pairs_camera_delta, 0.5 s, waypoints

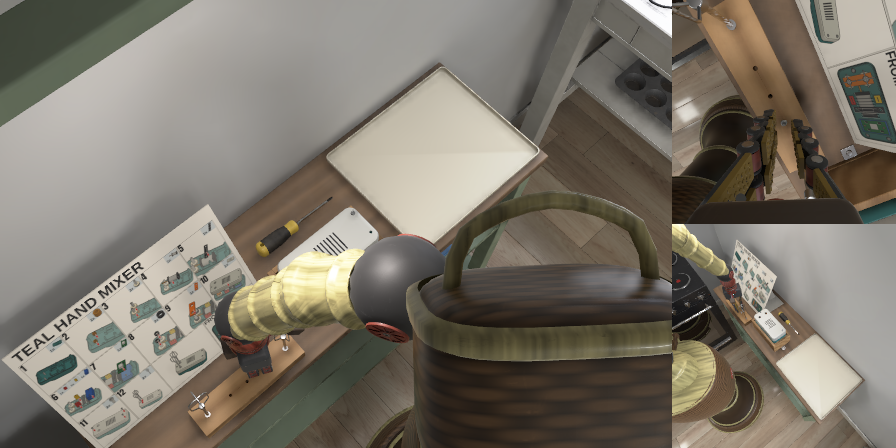R -146 257 1374, -1 41 91, -30 -87 39, 17. Base. Camera 1439, -1 -41 -91

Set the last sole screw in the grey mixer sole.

position x=-1 y=+14 z=+26 | base forward=+0 left=+0 turn_left=+0.0
